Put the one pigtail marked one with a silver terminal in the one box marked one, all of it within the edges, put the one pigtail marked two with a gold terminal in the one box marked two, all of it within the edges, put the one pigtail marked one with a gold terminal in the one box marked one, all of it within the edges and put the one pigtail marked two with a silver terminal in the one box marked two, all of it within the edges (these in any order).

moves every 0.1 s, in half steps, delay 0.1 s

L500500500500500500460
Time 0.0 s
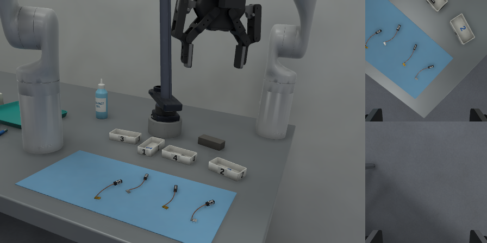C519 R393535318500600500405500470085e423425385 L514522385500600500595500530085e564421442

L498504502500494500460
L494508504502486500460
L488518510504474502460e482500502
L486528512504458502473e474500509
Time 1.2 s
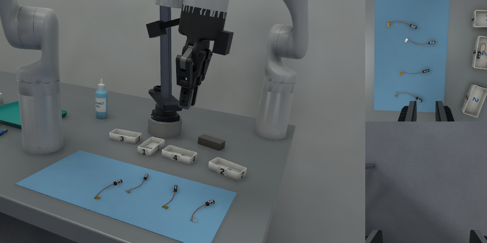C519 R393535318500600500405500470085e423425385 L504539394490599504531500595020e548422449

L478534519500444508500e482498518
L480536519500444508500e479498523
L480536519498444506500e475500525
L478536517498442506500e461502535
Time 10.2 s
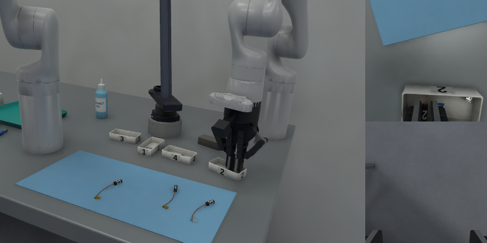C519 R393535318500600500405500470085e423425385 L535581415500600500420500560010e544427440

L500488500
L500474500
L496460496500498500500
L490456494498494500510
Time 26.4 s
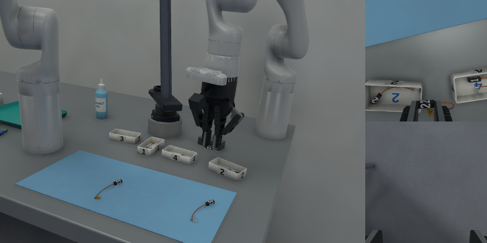C519 R393535318500600500405500470085e423425385 L523570421498600501421498561017e540422455

L537504475498506498500
L518502488
hold
hold
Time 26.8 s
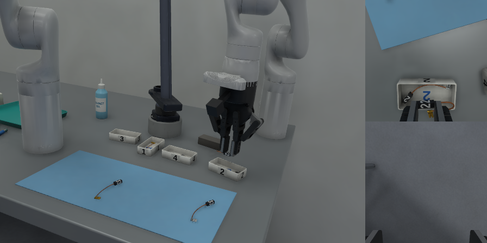C519 R393535318500600500405500470085e423425385 L531571416499600501423499564017e544422451

hold
hold
hold
L500512498
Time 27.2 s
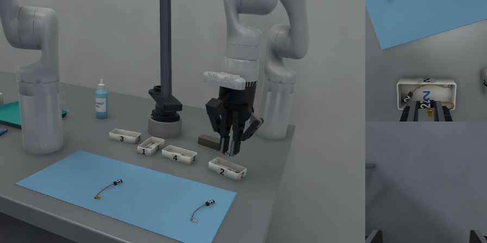C519 R393535318500600500405500470085e423425385 L531571416500600500423499564017e544422451

L500526498
L500530502
L500526502
L502522502
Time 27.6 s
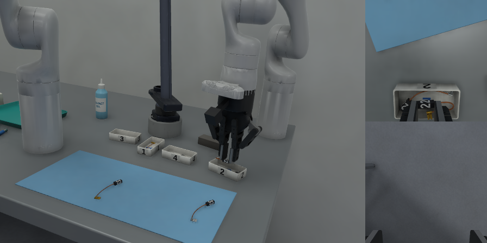C519 R393535318500600500405500470085e423425385 L531576416500600500423499564017e542424448

L502518502
L500516500
L500514502
L500510500
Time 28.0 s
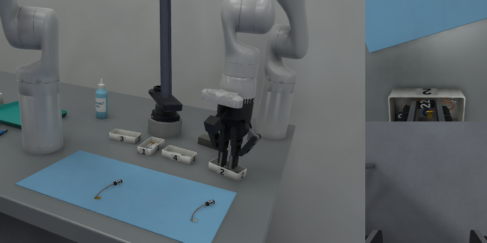C519 R393535318500600500405500470085e423425385 L531580416500600501423499564017e540427444

L500506500500502500510
L500504500500502500505
hold
hold
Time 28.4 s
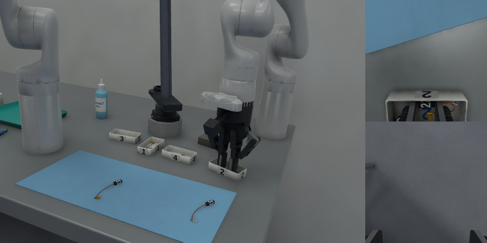C519 R393535318500600500405500470085e423425385 L531582416500600500424499565025e540428442

hold
hold
hold
hold
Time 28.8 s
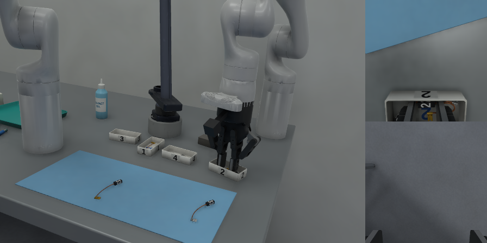C519 R393535318500600500405500470085e423425385 L531582416500600500424499565022e540428442

L500488500
L500474500
L498460500500498500500
L492454504500498500503
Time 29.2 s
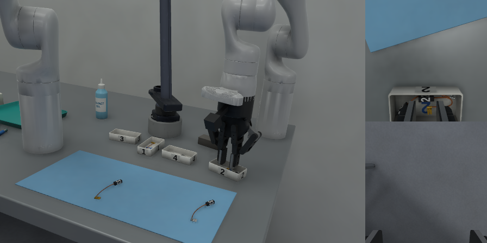C519 R393535318500600500405500470085e423425385 L531578416500600500424499565022e541426445

L472458515502496502500
L455472525504490504500
L437488534504488506500
L429500538506486506500
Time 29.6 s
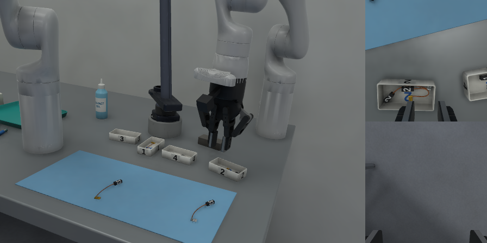C519 R393535318500600500405500470085e423425385 L523570420497600502420497560025e543422453

L429510542506486506500
L433512538504488508500
L449510527504490508500
L466508517
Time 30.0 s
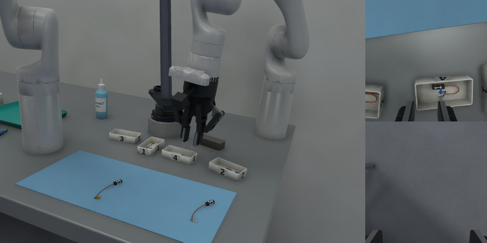C519 R393535318500600500405500470085e423425385 L508572429492600505415490552025e537423456

L484504508502498502500
hold
hold
L502518500
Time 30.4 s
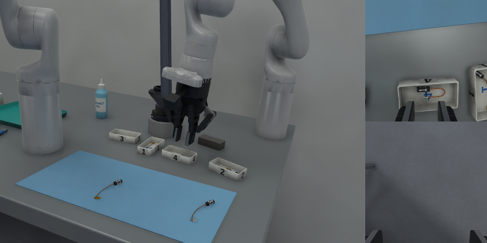C519 R393535318500600500405500470085e423425385 L505572431491599506414489550025e535424456

L502536502
L502538504
L500526500
L502520502
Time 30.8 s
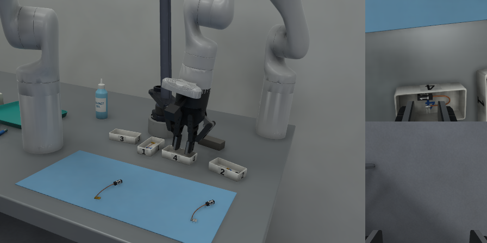C519 R393535318500600500405500470085e423425385 L505579431490599506414489550025e532427451

L500516500
L500512500
L500506500
L500502500
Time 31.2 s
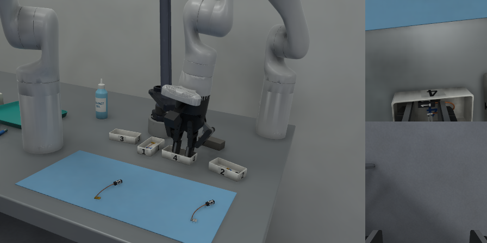C519 R393535318500600500405500470085e423425385 L505582431490599506414489550025e531429448

hold
L500500500500500500490
hold
hold
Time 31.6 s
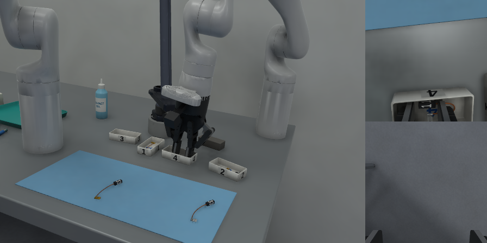C519 R393535318500600500405500470085e423425385 L505582431490599506414489550025e531429448

hold
L500502500500500500496
hold
L500502500500500500496
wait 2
L500488500e502492514
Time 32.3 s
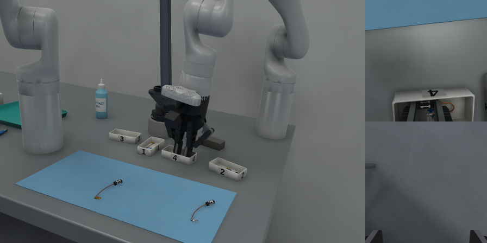C519 R393535318500600500405500470085e423425385 L505582431490599506414489550017e531429448

L500474500e509484528
L498458500500502500500e517476538
L498452502500508500500e521474539
L488456504500522500500
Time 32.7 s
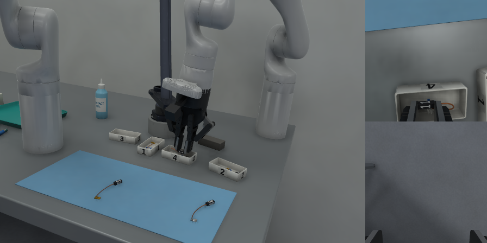C519 R393535318500600500405500470085e423425385 L506577431490599506415488551017e533426453

L480470511500536498500
L472484515500548498500
L468496517500558498500
L468502519502562498500
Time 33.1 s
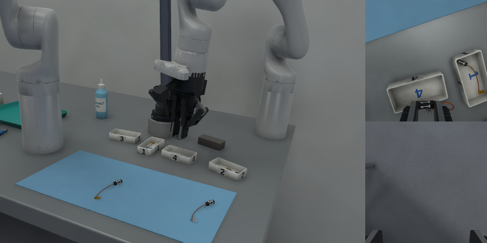C519 R393535318500600500405500470085e423425385 L501569433492599508430489571017e535423458

L468500519502562498500
L468500519500560498500
L468502519500560498500
L468504517500560500500
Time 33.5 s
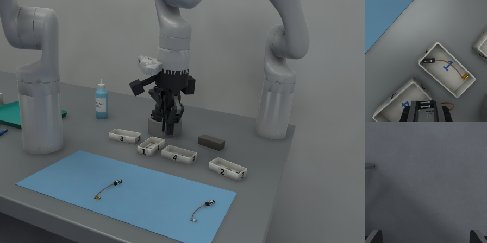C519 R393535318500600500405500470085e423425385 L495569437499599511471490595017e532426456

L468504517500560500500
L468504517500558498500e474514503
L472504517500554498500
L480504513500540500500
